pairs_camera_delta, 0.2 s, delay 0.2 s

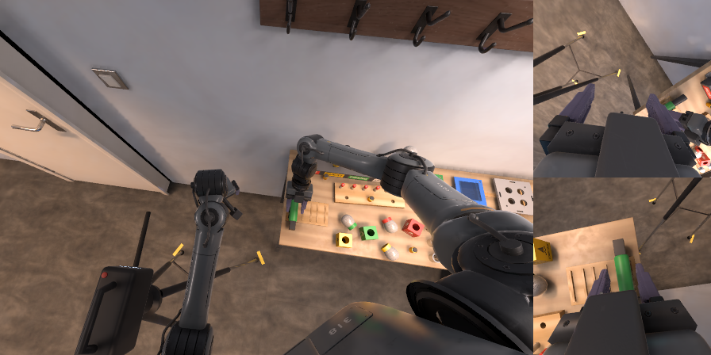R 115 125 903, -7 77 63, -99 -13 5, 48. L -150 70 751, -6 26 96, 85 -49 19, 94. Base. Camera 967, 0 -36 -93

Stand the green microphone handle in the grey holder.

R: position x=+1 y=+14 z=+35 | L: position x=+0 y=+0 z=+0 | base forward=+0 left=+0 turn_left=+0.0
